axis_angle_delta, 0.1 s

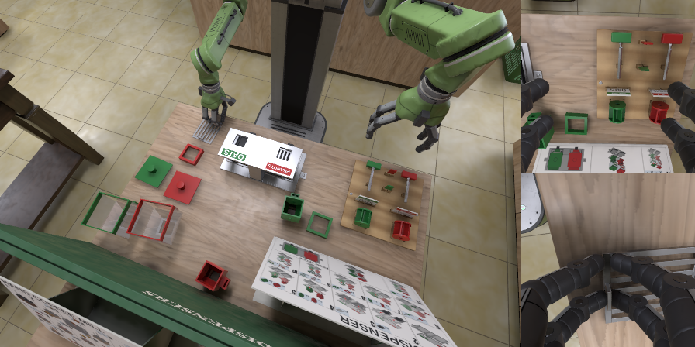R 390 -201 799, 16 -1 -99, 98 -9 16, 4, tips 18 -10 147, 18 10 147, -18 7 146, -18 -7 145. L 443 366 1050, 0 0 -100, 0 100 0, 102, tips 18 59 147, 18 -59 147, -18 -60 146, -18 59 146. Base. Camera 862 182 1575, -37 -17 -91, -34 94 -4

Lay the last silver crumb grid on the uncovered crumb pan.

right position: 0.0 0.0 0.7; gripper: 0.4; thumb: 0.0 0.0 0.0; index: 0.0 0.0 0.0; middle: 0.0 -1.7 -0.9; ring: 0.0 1.7 -0.9
left position: 0.0 0.0 0.0; gripper: 10.2; index: 0.0 0.0 0.0; middle: 0.0 0.0 0.0; ring: 0.0 0.0 0.0
base: 0.0 0.0 0.0
